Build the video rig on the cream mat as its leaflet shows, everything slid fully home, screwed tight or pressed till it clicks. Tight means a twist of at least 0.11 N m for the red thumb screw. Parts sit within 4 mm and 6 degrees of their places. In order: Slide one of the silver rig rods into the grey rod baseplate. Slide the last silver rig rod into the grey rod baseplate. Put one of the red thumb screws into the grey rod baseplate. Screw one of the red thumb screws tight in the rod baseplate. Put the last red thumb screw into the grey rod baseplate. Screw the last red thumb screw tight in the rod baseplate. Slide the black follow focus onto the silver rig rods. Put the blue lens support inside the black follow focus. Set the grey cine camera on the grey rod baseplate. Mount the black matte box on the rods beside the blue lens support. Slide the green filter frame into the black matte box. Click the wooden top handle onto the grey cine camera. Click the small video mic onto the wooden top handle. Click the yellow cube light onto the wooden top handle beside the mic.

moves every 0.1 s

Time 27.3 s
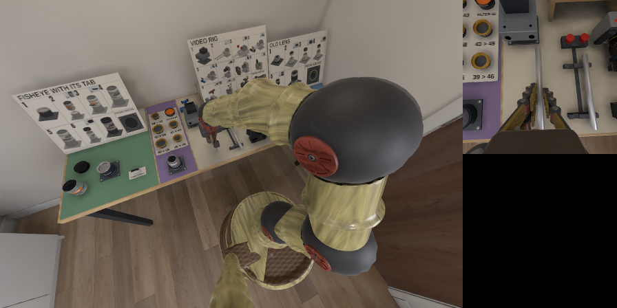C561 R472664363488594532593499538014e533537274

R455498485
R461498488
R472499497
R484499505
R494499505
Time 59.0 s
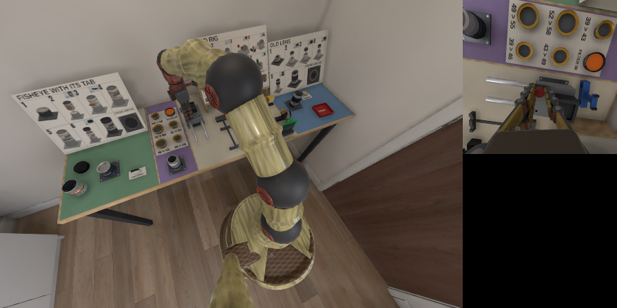C561 R444655392500600501453499588021e504552312

R502498499500551500500
R501498499500552500500
R501498499500552500500
R501498499500551500500
R501498499500551500500
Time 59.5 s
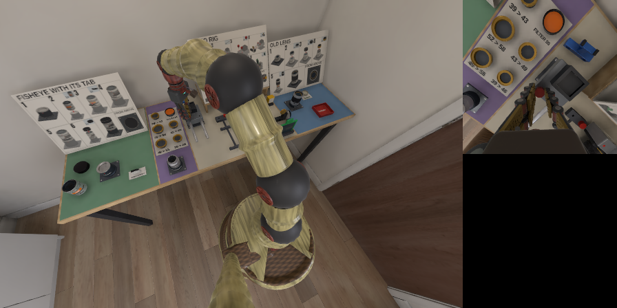C561 R444655392500600501546500589021e504552312

R501498499500551500500
R501498499500552500500
R501498499500552500500
R501498499500551500500
R501498499500551500500
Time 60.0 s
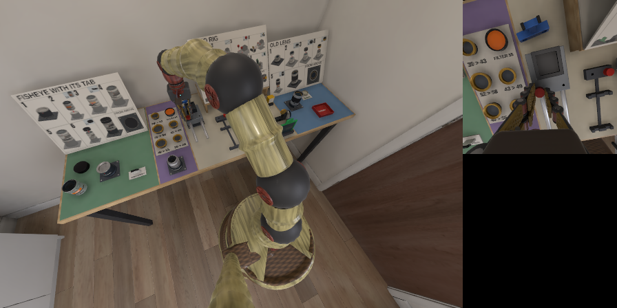C561 R444655392500600501599500512021e504552312

R501498499500552500500
R501498499500552500500
R501498499500551500500
R501498499500551500500
R501498500500551500500
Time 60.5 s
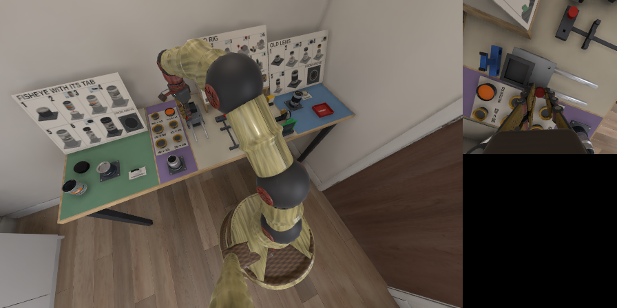C561 R444655392500600501573501431021e504552312

R501498500500551500500
R501498500500552500500
R501498500500552500500
R501498500500551500500
R501498500500551500500
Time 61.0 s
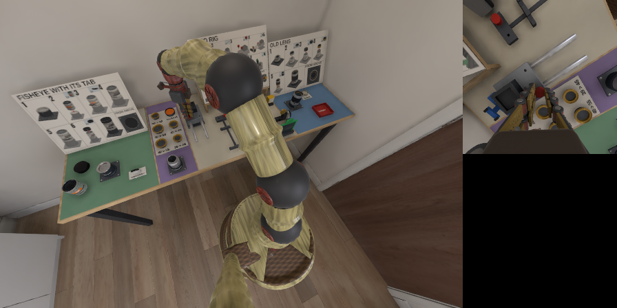C561 R444656392500600501475501403021e504552312

R501498500500548500500
R501498500500530500500
R501498500500511500500
hold
hold
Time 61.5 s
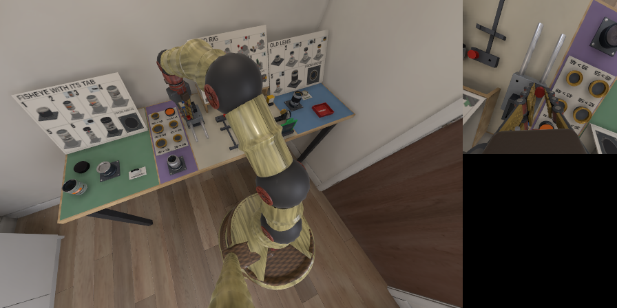C561 R444656392500600501433501425021e504552312

R501498500500499501510
R501498500500499501508
hold
hold
hold
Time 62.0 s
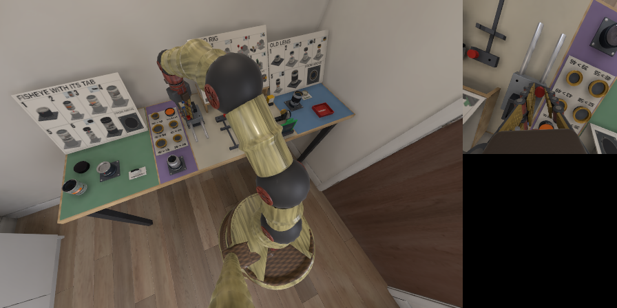C561 R444655392499600501434500425024e504552312

R502499499
R502497498500499500500
R502492499500492500500
R501486499500484500500
R501484499500481500500
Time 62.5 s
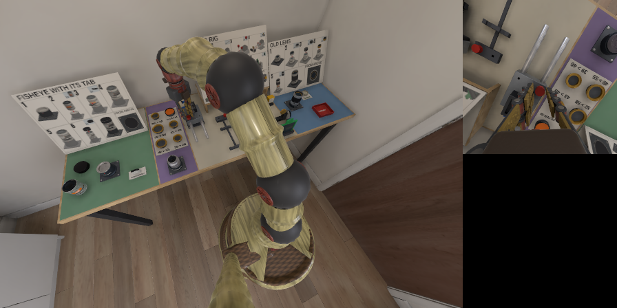C561 R444653392499600501443500418029e504551312

R501486499500479500500
R501491500500467500500
R501496500500454500500
R501498499500448500500
R501498499500446500500
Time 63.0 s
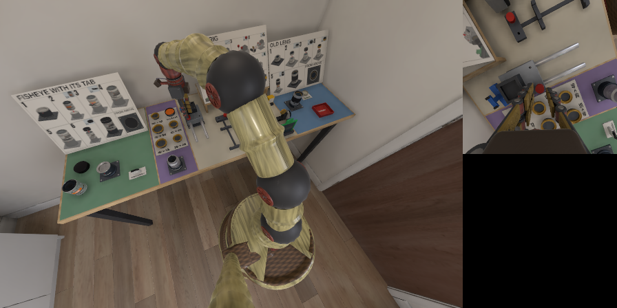C561 R444650392500600501510501400029e505550311

R502498499500446501500
R502498500500446501500
R502498500500446500500
R501499499500447500500
R501499499500447500500
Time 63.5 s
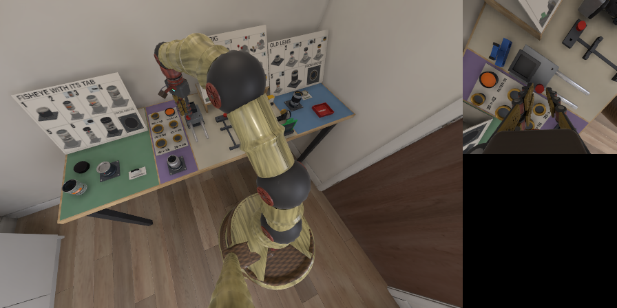C561 R444650392500600500590501456029e505550311

R501498499500446500500
R501498499500446500500
R501498500500446500500
R501498500500447500500
R501498499500447501500
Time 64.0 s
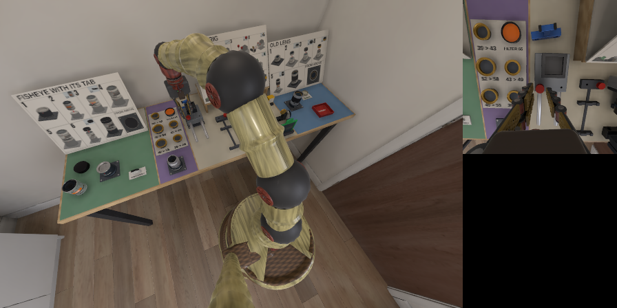C561 R444650392500600501585500553029e505550311

R502498499500446501500
R502498499501446500500
R501498500501447500500
R501499499500447500500
R501499499500446500500
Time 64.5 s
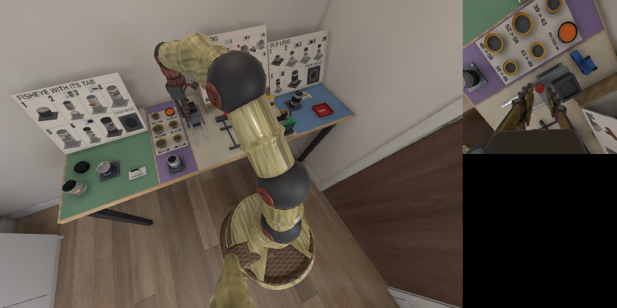C561 R444650392500600501499499600029e505550311

R501498499500446500500
R501497500500446500500
R501498500500447500500
R502499499500447500500
R502498499500446501500
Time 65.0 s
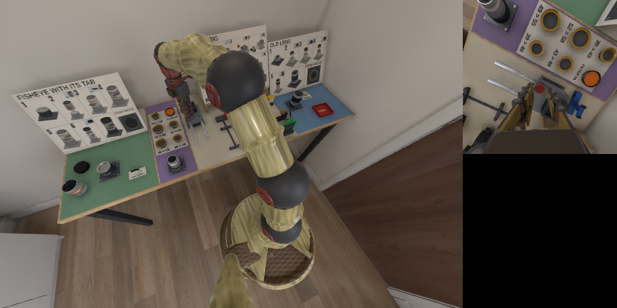C561 R444650392500600500415500552029e505550311

R501498499500446501500
R501499499500449500500
R501505499501461500500
R501510500500474500500
R502512499500480500500
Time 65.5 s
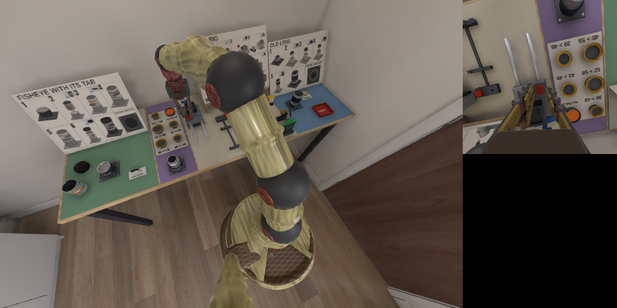C561 R444652392500600501402500478029e504551312

R501510499500483501500
R501505499500490501500
hold
hold
R502498499500500500471
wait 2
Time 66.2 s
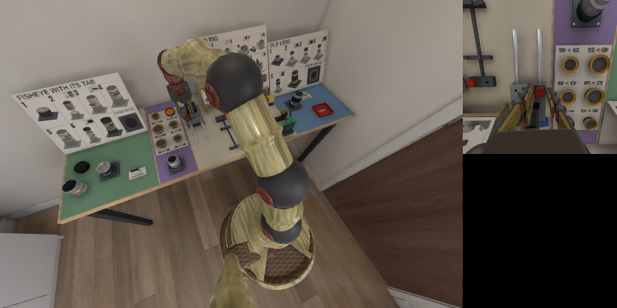C561 R444655392499600500409500459029e504552312

hold
hold
hold
hold
hold
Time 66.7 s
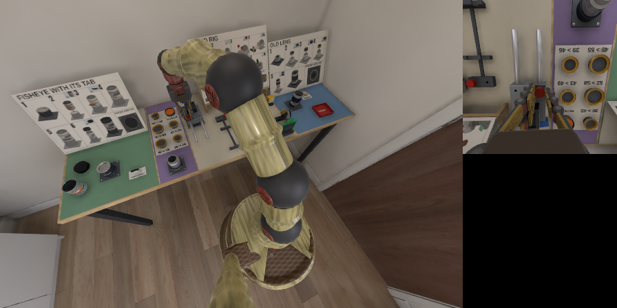C561 R444656392499600500409500459021e504552312

R501498500
hold
R501498500501503500500
R501498500501521500500
R501498500500541500500
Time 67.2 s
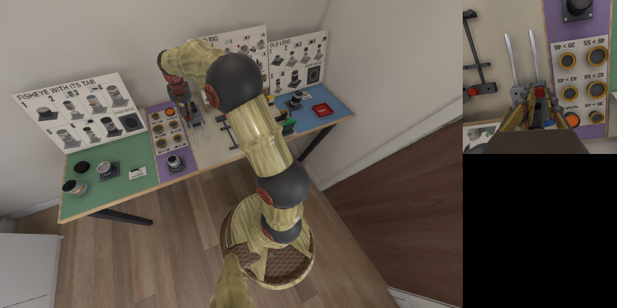C561 R444656392499600501402500480021e504552312

R501498500500550500500
R501498500500552500500
R502498500500552500500
R502498500500551500500
R502498500500551500500
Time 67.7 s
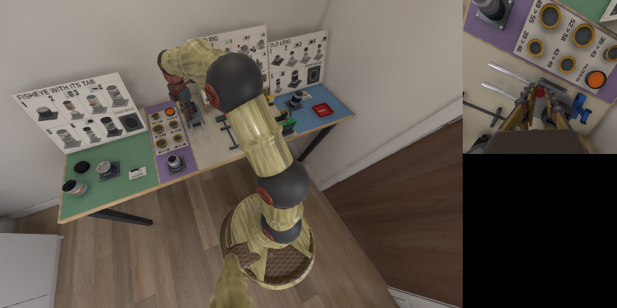C561 R444656392499600501428499569021e504552312

R502498499500551500500
R502498499500552500500
R502498499500552500500
R502499499500551500500
R502499499500551500500
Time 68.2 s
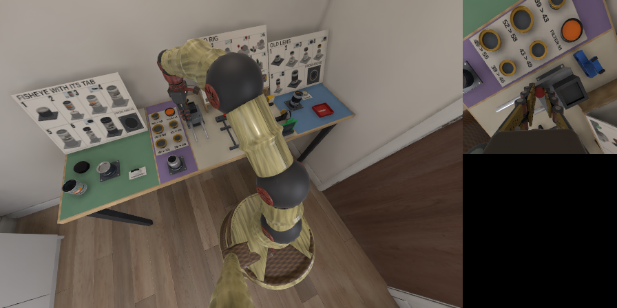C561 R444656392499600501517499599021e504551312

R502499499500552500500
R502499499499552500500
R502499499499551500500
R502499499500551500500
R502499499500551500500
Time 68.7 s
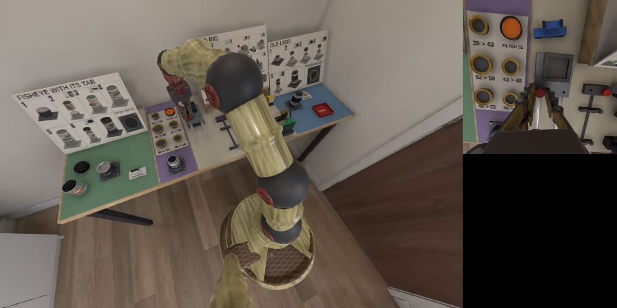C561 R444656392499600501591500541021e504552312

R501499499499551500500
R501499498500552500500
R501499498500552500500
R501499499500551500500
R501499499500551500500
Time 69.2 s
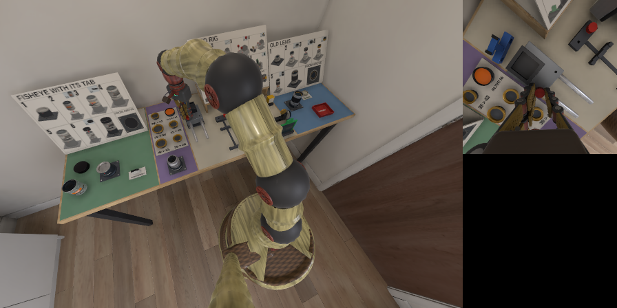C561 R444656392500600501585501448021e504552312

R501499499500552500500
R501499499500552501500
R501499499500551501500
R501499499500551500500
R501499499500552500500
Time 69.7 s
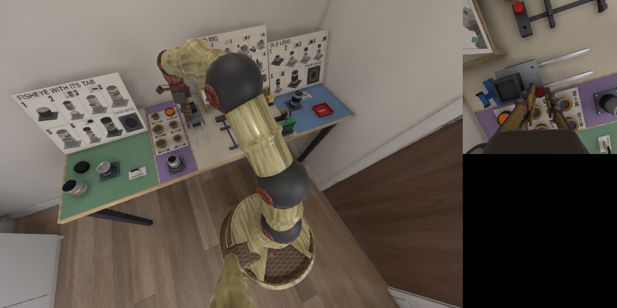C561 R444656392500600501505501400021e504552312

R501499499500552500500
R501499500500551500500
R501499500500547500500
R501499500500530500500
R501499500500511500500
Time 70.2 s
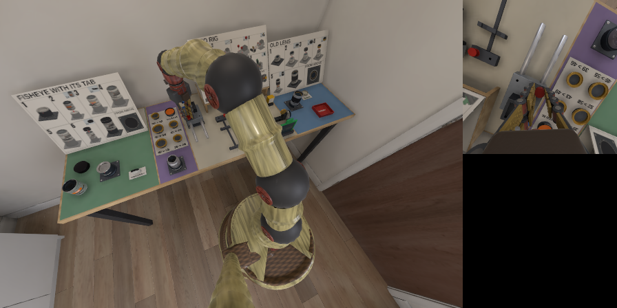C561 R444656392500600501435500424021e504552313

hold
hold
R501499500500500501510
R501499500500500501508
hold
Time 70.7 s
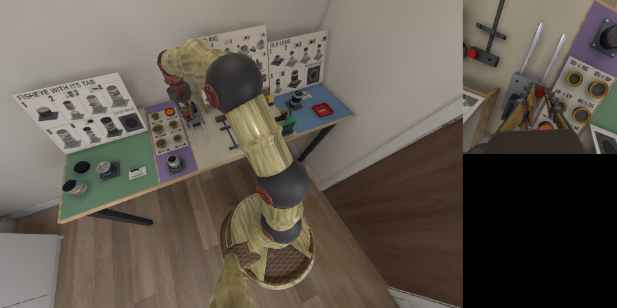C561 R444656392499600501434500424021e504552313

R501499500500499500500
hold
hold
R502496499500499500500
R502491498500492500500
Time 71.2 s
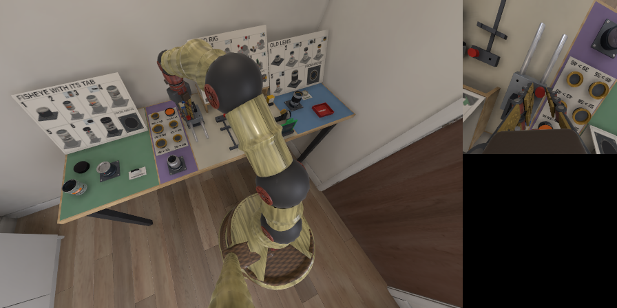C561 R444656392500600500437500423029e504552312

R501486499500485500500
R501484499500481501500
R501486499500478501500
R501490500500467500500
R501495500500454500500
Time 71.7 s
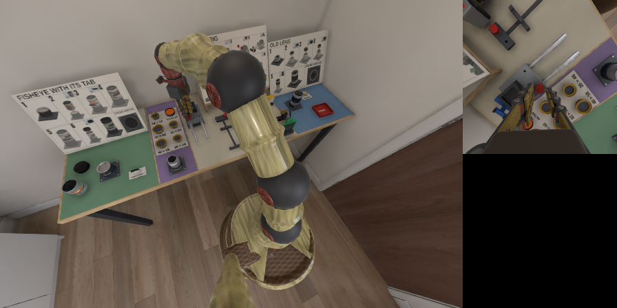C561 R444650392500600501481500402029e505550311

R501499499500448500500
R502499499500447500500
R502498499500446500500
R501498500500446501500
R501498500500447501500
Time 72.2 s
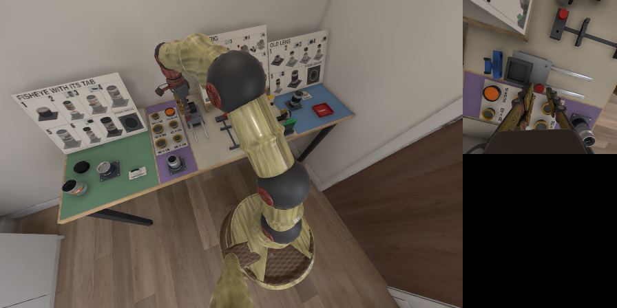C561 R444650392499600500573501432029e505550311

R501498499500447500500
R501498499501446500500
R501499499501446500500
R502498499500447500500
R502498499500447500500
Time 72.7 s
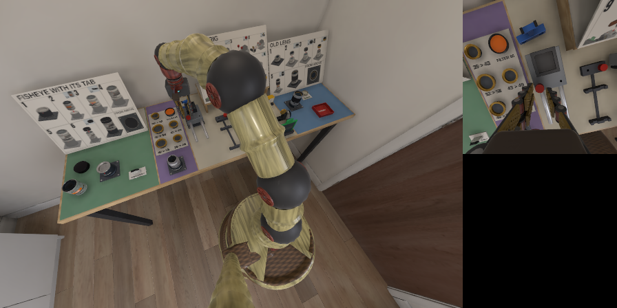C561 R444650392500600501599500516029e505550311

R501498500500447500500
R501499500500447500500
R501499500500446500500
R501498499500446500500
R501498499500447500500
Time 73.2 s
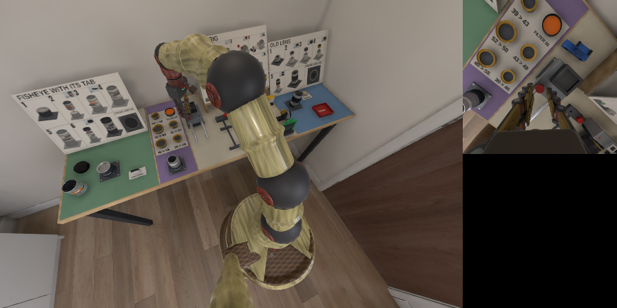C561 R444650392500600501529500596029e505550311

R501498499500447500500
R502498499500447500500
R501498499500446501500
R501498499500446501500
R502498500501447500500
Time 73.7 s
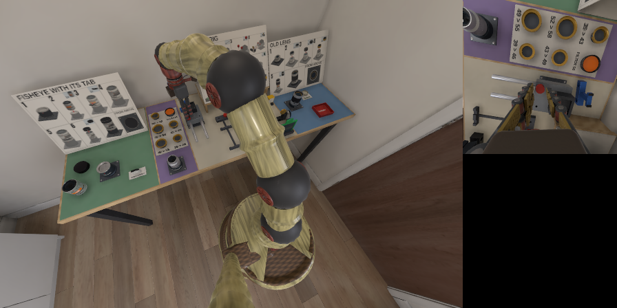C561 R444650392499600500434499575029e505550311

R502498500501447500500
R501498499500447500500
R501498499500447500500
R501500499500449500500
R501505499500461500500
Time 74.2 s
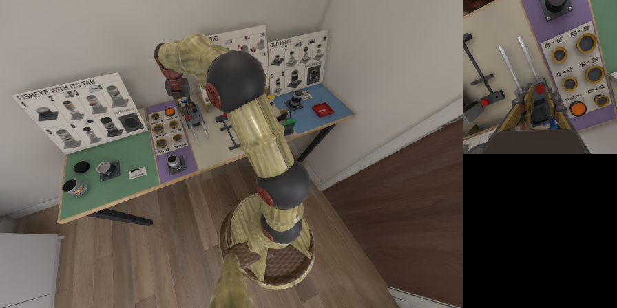C561 R444650392500600501401500488029e505550311

R501510499500474500500
R501512500500480501500
R501510500500482501500
R502505499500489500500
hold
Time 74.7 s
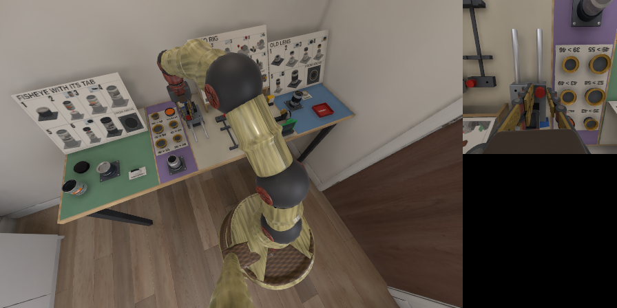C561 R444656392500600501409500459029e504552312

hold
R501498500500501500471
hold
hold
hold
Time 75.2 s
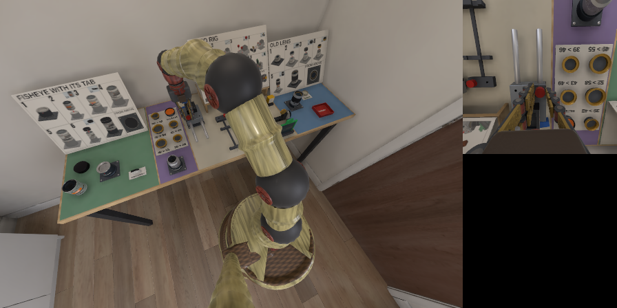C561 R444656392500600500409500459023e504552312

hold
R502498499
hold
hold
R502498499500503500500
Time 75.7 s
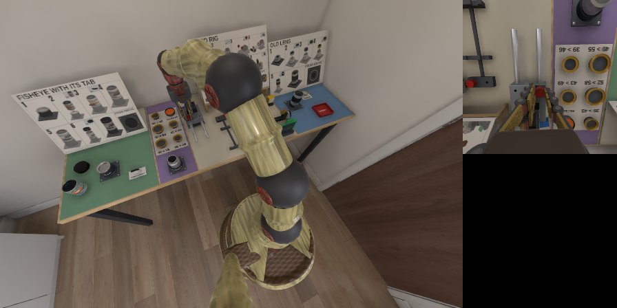C561 R444656392500600500408500460021e504552312

R502498499500521500500
R502498499500541500500
R502498499500550500500
R502498499500552500500
R502498499500552500500
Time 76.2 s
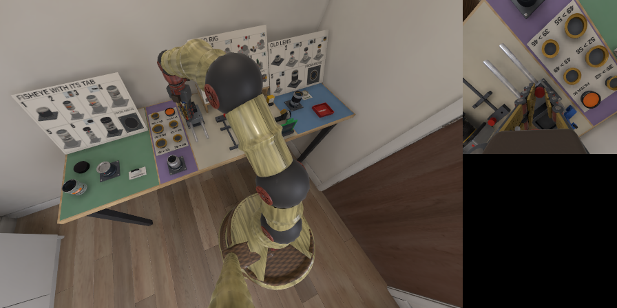C561 R444656392500600500404500527021e504552312

R502498499500552500500
R502498499500552500500
R502498499500552500500
R502498499500552500500
R502498499500552500500
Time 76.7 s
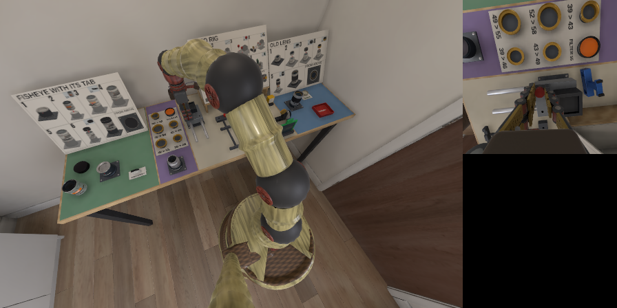C561 R444656392499600501478499598021e504552312

R502498499500552500500
R502498499500552500500
R501498499500552500500
R501498499500552500500
R501498499500551500500
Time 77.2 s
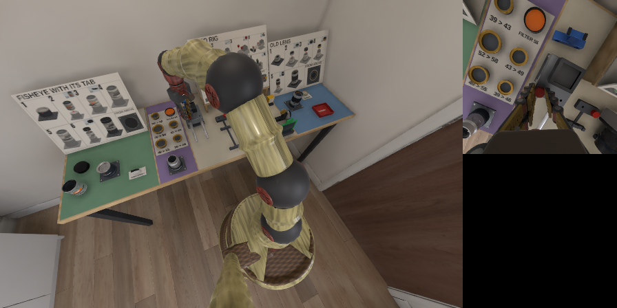C561 R444656392499600501569500572021e504552312

R501498499500551500500
R501498499500552500500
R501498499500552500500
R501498499500551500500
R501498499500551500500
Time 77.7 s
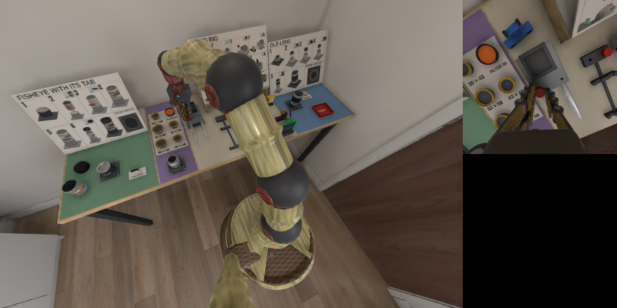C561 R444656392499600501599501484021e504552312

R501498499500552500500
R501498499499552500500
R501498499499551500500
R501498499500551500500
R501498499500551500500
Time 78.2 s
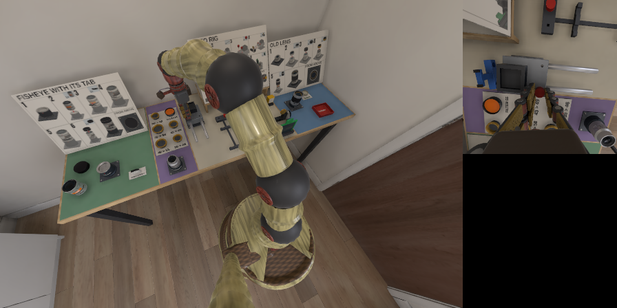C561 R444656392499600501542501409021e504552312

R501498499500552500500
R502499499500552500500
R502499499500551500500
R502499499500551500500
R502499499500548500500
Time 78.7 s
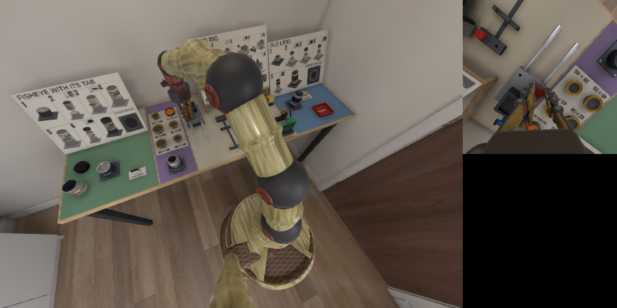C561 R444656392499600501449501414021e504552312

R502499499500530500500
hold
R502498499500502500500
hold
hold
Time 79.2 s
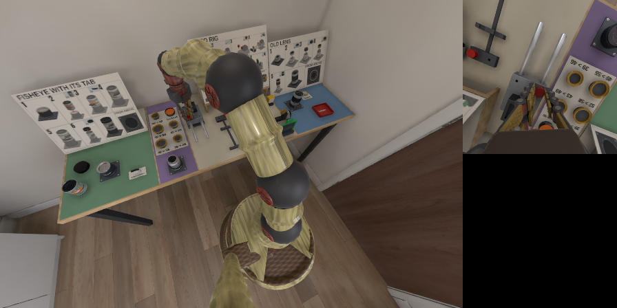C561 R444656392500600501434501425021e504551312

R502498499499499500510
R502498499499499500508
hold
hold
hold
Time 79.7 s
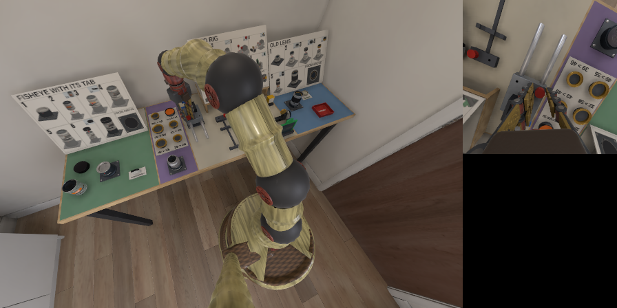C561 R444656392500600500435500424029e504552312

hold
R501498500500498500500
R501492500500492500500
R501486499500485500500
R501484499501482501500
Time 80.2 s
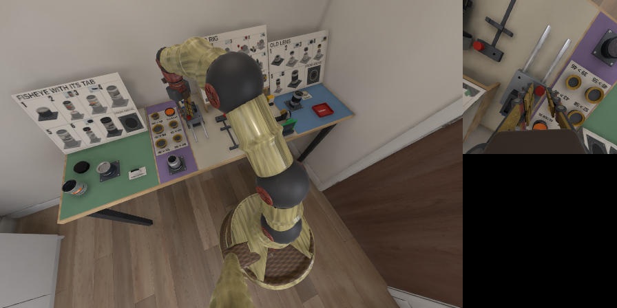C561 R444654392500600500444500417029e504551312

R501486499500479501500
R501490500500466500500
R501496500500453500500
R501499499500448500500
R502499499500447500500
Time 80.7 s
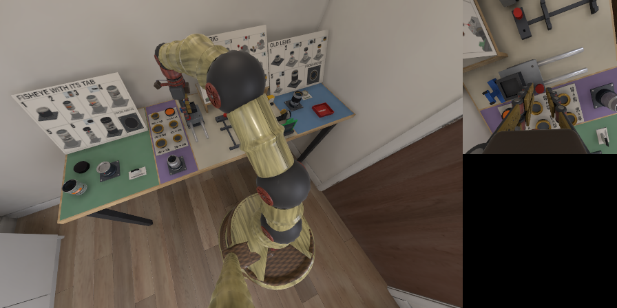C561 R444650392500600501511501401029e505550311

R502498499500446500500
R501498499500446500500
R501498500500447500500
R501499500500447500500
R501498499500446501500
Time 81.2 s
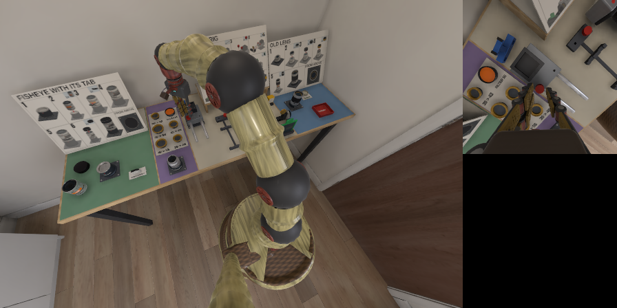C561 R444650392500600501590500457029e505550311

R501498499500446501500
R502498499500447500500
R502499499500447500500
R501498500500446500500
R501498500501446500500
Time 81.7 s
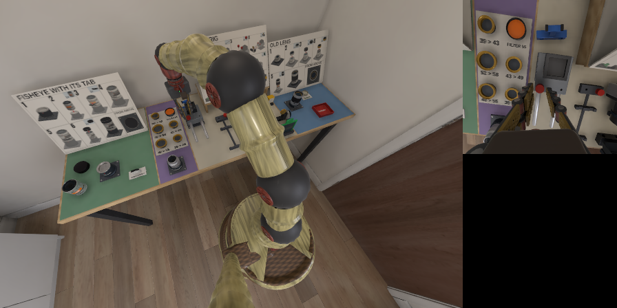C561 R444650392500600501578500562029e505550311

R501498499501447500500
R501498499500447500500
R501498499500447500500
R501499500500446500500
R502498499500446500500
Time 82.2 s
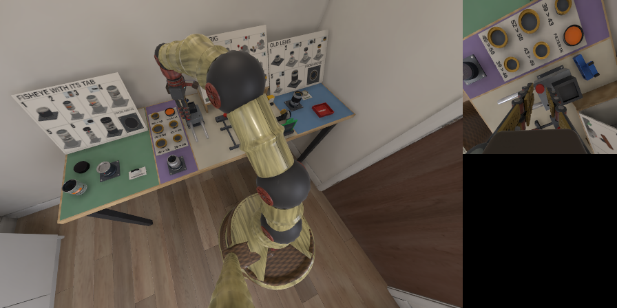C561 R444650392500600501488499599029e505550311

R502498499500447500500
R501498499500447500500
R501498499500446500500
R501498500500446501500
R501498500500447501500
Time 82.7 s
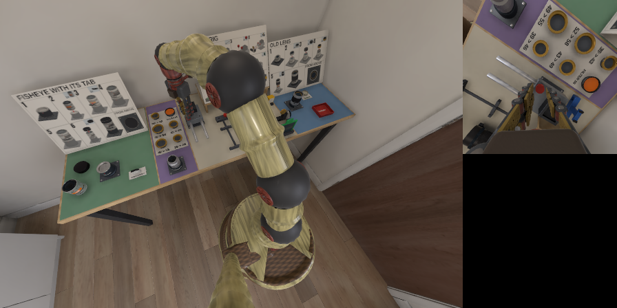C561 R444650392500600500414499551029e505550311

R501498499500447500500
R501500499501449500500
R501505499500461500500
R502510499500474500500
R502512500500480501500
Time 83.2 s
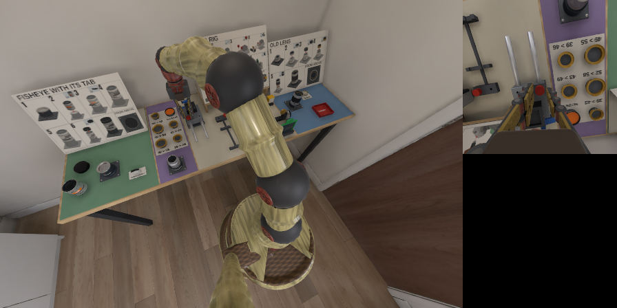C561 R444654392500600501404500471029e504551312

R501510499500483501500
R501505499500489500500
hold
hold
R501498499500501500471
